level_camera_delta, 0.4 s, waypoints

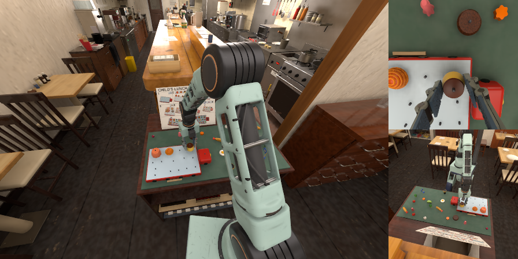R -27 625 480, 1 100 0, 92 0 40, 45. Base. Camera 707, 0 71 70, 100 0 0

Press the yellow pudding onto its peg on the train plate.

R501503500500500500490 B500500500
